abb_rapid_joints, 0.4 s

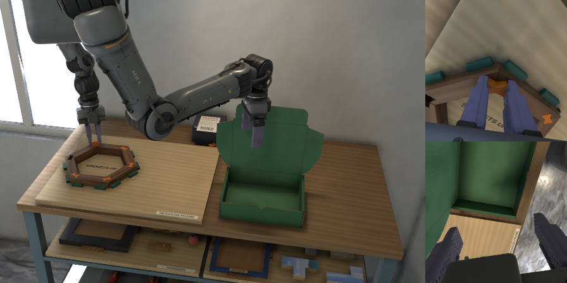R joints 15 -9 -30 80 -1 -98 32, 463 12 271, 0 0 -100, 0 -100 0, 94. L joints -53 43 -10 87 -24 -13 -30, -4 397 64, 4 -21 -98, 99 16 0, 23. Torso joints 734. Base. Camera 64 -1164 1007, 20 83 -53, 98 -21 3
T_ROB_R: MoveAbsJ [15.3,-9.3,-29.9,79.6,-1.2,-97.5,32.4], vmax, fine, tool0;
T_ROB_R: g_MoveTo 94.0;
T_ROB_L: MoveAbsJ [-52.7,43.1,-9.7,87.1,-23.9,-13.1,-30.2], vmax, fine, tool0;
T_ROB_L: g_MoveTo 22.7;
Set_torso [734.0];
Set_base [0.0,0.0,0.0];

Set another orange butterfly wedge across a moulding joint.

T_ROB_R: MoveAbsJ [15.3,-9.3,-30.0,79.6,-1.2,-97.5,32.4], vmax, fine, tool0;
T_ROB_L: MoveAbsJ [-53.2,42.1,-10.5,89.0,-20.5,-18.5,-31.2], vmax, fine, tool0;
T_ROB_L: g_MoveTo 0.0;
Set_base [0.0,0.1,0.0];
